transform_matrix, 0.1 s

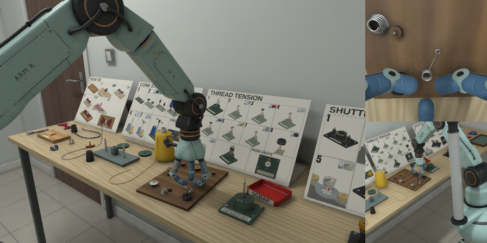R 514 -7 41, -1 0 -100, 96 -29 -1, 21, tips 0 -19 133, 16 9 133, -16 9 133. Camera 20 -565 459, 62 74 -28, 76 -65 -2
matrix: 0.288 0.958 -0.008 0.514 0.958 -0.288 -0.004 -0.007 -0.006 -0.006 -1.000 0.041; gripper: 0.021; thumb: 0.000 -0.019 0.133; index: 0.016 0.009 0.133; middle: -0.016 0.009 0.133

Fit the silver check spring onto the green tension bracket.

matrix: 0.288 0.958 -0.006 0.515 0.958 -0.288 -0.004 -0.007 -0.006 -0.004 -1.000 0.041; thumb: 0.000 -0.018 0.133; index: 0.016 0.010 0.133
